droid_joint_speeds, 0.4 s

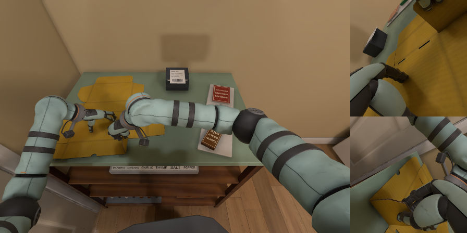R joints 70 17 -64 89 74 -67 10, 449 133 61, 26 -2 -97, 7 100 0, 0, tips 14 34 104, 22 44 105, 4 45 105. L joints 34 26 -2 85 82 -98 -22, 551 238 12, 13 5 -99, -47 88 -2, 81, tips 13 10 103, 18 -89 104, 3 -93 105. Torso joints 272. Base. Camera 120 -9 537, 64 -9 -76, -12 -99 1

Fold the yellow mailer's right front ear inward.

[0.12, -0.08, 0.11, -0.46, 0.51, -0.01, -0.39, 0.99, 0.000, 0.000, 0.000, 0.000, 0.000, 0.000, 0.000, 0.000, 0.000, 0.00, 0.00, 0.00, 0.00, 0.00, 0.00, 0.00, 0.11, 0.001, 0.009, -0.004, 0.000, 0.000, 0.000, 0.000, 0.006, -0.002, 0.000, 0.000, 0.000, 0.000]
